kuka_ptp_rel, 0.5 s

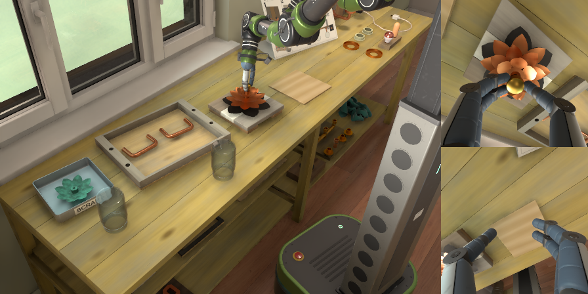R joints 6 34 47 41 -75 94, 675 -211 169, 0 0 -100, -31 -95 0, 59, tips 0 -39 145, 12 38 147, -12 37 147. L joints -18 32 43 -22 -108 -35, 568 107 129, 0 -1 -100, -62 79 -1, 22, tips 0 23 145, 12 -16 146, -12 -17 146. Torso joints 793. Base. Camera -541 1098 1059, 60 -47 -64, -61 -79 1

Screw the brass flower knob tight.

R: PTP_REL {A1 0.01, A2 0.11, A3 -0.24, A4 0.02, A5 0.08, A6 -0.08}
R: GRIP(59.9)
L: PTP_REL {A1 -1.65, A2 -14.08, A3 21.70, A4 -10.03, A5 28.94, A6 -51.00}
L: GRIP(7.2)
